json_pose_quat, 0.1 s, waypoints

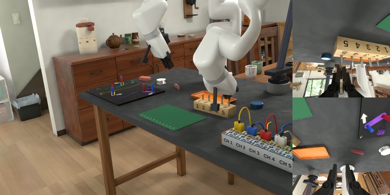R 404 -306 166, -44 5 -90, -8 -100 -1, 20. L 395 60 94, -68 -31 -67, 42 -91 -1, 4. Camera 1207 841 454, -48 -82 -31, -85 53 -8
{"right": {"position": [0.404, -0.306, 0.166], "rotation": [0.014, -0.974, 0.038, 0.224], "gripper": 0.020}, "left": {"position": [0.395, 0.060, 0.094], "rotation": [0.083, 0.891, 0.200, -0.400], "gripper": 0.004}}

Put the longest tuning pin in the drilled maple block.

{"left": {"position": [0.395, 0.060, 0.089], "rotation": [0.083, 0.889, 0.202, -0.402], "gripper": 0.000}}
